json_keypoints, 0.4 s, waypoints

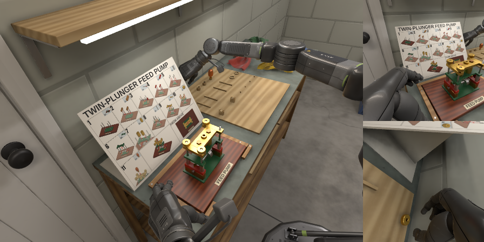R 700 -495 69, 36 -29 -89, 64 76 0, 19, tips 15 23 125, 15 70 126, 6 43 74, -10 40 66, -22 39 60. L 519 138 152, -13 -60 -79, -89 43 -18, 96, tips 15 12 123, 21 -106 124, 4 -106 125, -13 -107 122, -28 -104 102. Base. Camera 426 362 610, 26 -71 -65, -96 -28 -8
{"right": {"points": [657.6, -459.2, 175.6, 687.8, -509.4, 69.1, 712.8, -479.8, 69.2], "thumb": [14.8, 23.2, 124.7], "index": [15.3, 70.5, 125.6], "middle": [6.2, 43.2, 74.0], "ring": [-9.9, 40.3, 66.2], "little": [-21.6, 39.4, 59.8]}, "left": {"points": [534.9, 209.6, 246.7, 467.9, 162.3, 141.6, 570.7, 112.7, 162.5], "thumb": [15.1, 12.0, 123.1], "index": [21.1, -105.7, 124.2], "middle": [4.0, -106.2, 125.3], "ring": [-12.5, -106.9, 121.5], "little": [-28.1, -104.4, 102.2]}, "base": [0.0, 0.0, 0.000]}

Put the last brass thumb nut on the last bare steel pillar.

{"right": {"points": [656.3, -458.7, 130.4, 687.0, -509.2, 24.2, 712.0, -479.5, 24.4], "thumb": [14.9, 23.1, 124.7], "index": [15.2, 70.7, 125.6], "middle": [6.1, 43.2, 74.1], "ring": [-9.9, 40.4, 66.4], "little": [-21.4, 39.4, 59.9]}, "left": {"points": [534.7, 209.6, 246.8, 467.7, 162.2, 141.7, 570.5, 112.6, 162.7]}, "base": [0.1, 0.1, 0.000]}
